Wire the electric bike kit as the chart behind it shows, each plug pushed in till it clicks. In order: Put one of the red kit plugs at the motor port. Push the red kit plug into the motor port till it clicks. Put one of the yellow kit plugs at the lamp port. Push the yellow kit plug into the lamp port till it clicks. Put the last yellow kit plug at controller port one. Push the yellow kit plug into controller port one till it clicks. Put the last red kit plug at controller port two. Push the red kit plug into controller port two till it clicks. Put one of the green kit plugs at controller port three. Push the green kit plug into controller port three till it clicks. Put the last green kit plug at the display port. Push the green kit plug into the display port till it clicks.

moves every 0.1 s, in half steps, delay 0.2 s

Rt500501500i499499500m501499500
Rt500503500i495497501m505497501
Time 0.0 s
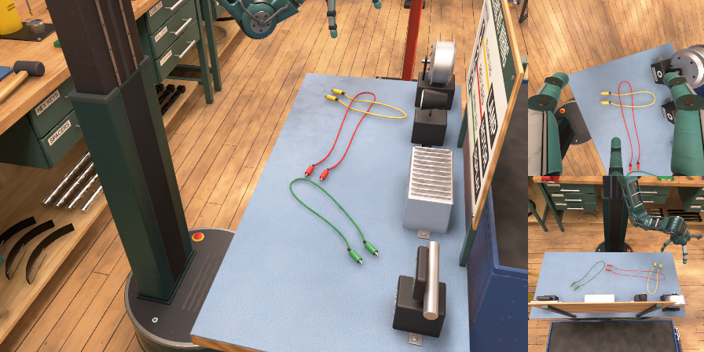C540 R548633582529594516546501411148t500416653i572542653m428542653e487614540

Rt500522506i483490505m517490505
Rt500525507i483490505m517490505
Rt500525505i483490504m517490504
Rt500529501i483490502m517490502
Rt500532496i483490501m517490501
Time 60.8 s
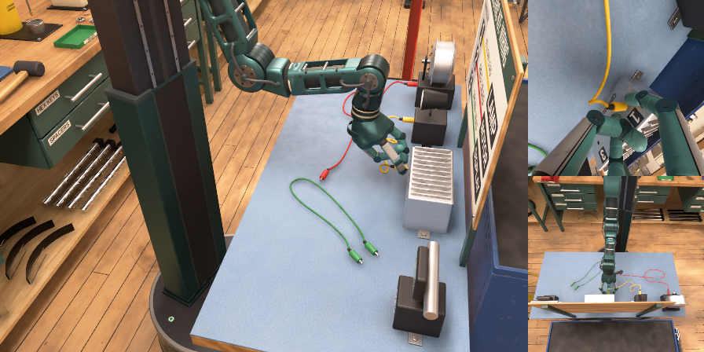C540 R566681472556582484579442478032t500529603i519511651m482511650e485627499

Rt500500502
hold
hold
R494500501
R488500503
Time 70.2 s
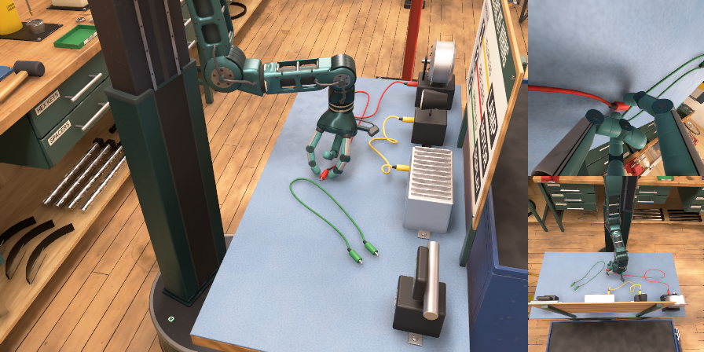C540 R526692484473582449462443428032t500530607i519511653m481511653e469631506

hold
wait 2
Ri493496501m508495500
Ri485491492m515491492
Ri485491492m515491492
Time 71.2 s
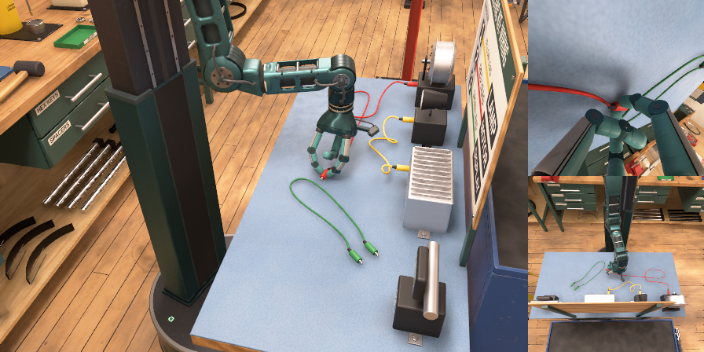C540 R526692484473582449462443428022t500530607i512507651m489507650e469631506

Rt500500499
hold
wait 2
R500486500
R501472498
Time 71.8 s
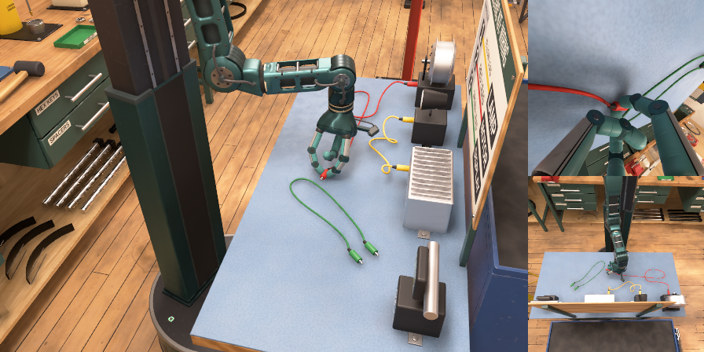C540 R526692484473582449462443428021t500529606i512507651m489506650e469631506

R506454492500498500500
R513444482500492500500
R517452477500476500500
R516466475500460500500
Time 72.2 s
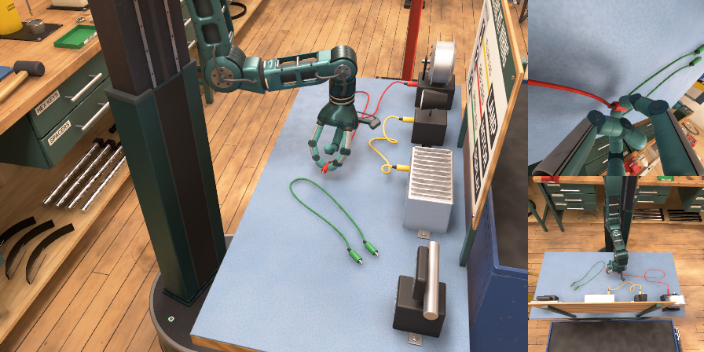C540 R528683482475582449463443426021t500530606i512507651m489506650e470631506

R513476475499454502500
R511482478499452502500
R508488479502452501500
R508488479502452501500
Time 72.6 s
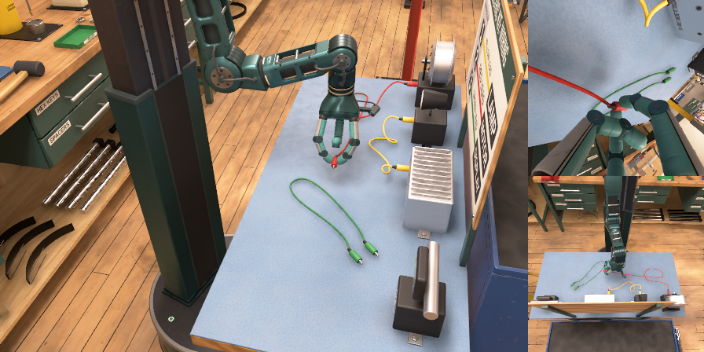C540 R531677477492582443489443419021t500530606i512507651m489506650e469631506

R509490477500452500500
R509492477498452499500
R508492479498452496500
R508492479496452495500
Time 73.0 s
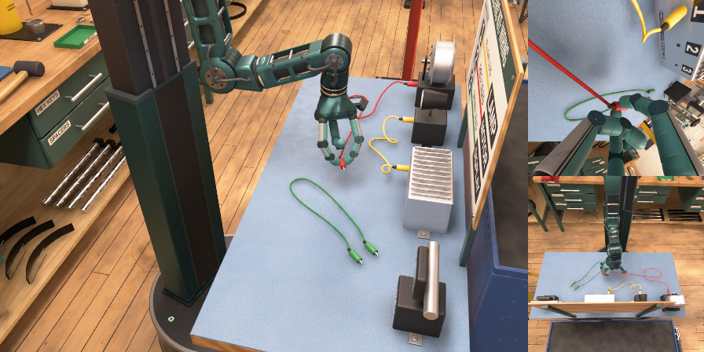C540 R534675472513582445518443420021t500529606i512507651m489506650e467631506

R509494477495452494500
R510494475495452494500
R509494474494452495500
R510496475492452497500
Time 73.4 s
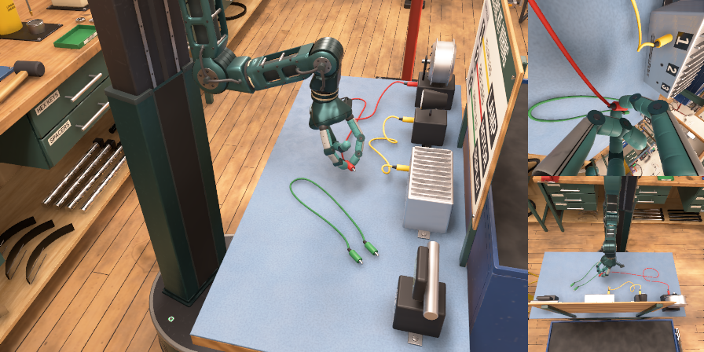C540 R536673468536580452542440432021t500530606i512507651m489506650e463631506

R512496474491450499500
R514496471492450501500
R517496470493454502500
R517496470495458504500
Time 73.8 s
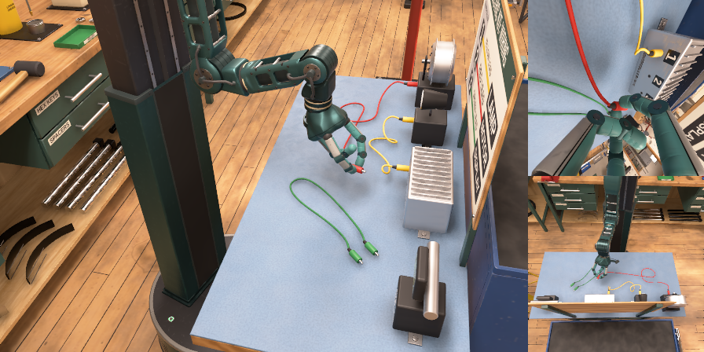C540 R540672461554577466565436458021t500529606i512507651m489506650e463631506

R516496472495464504500
R513496475496470505500
R511498481498478503500
R509498487499486502500
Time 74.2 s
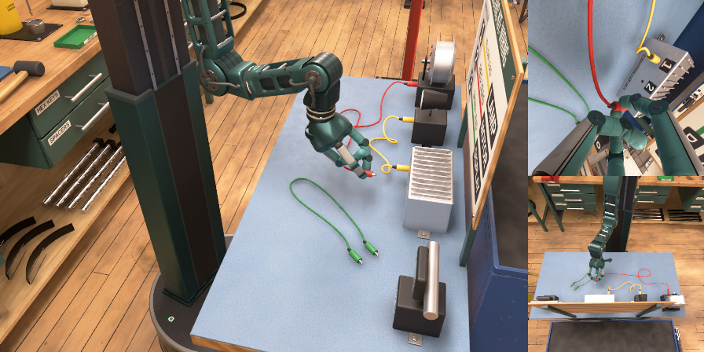C540 R543672457559578477574437476021t500530606i512507651m489506650e469631502

hold
R501498498499498502500
hold
R500500500500500500500
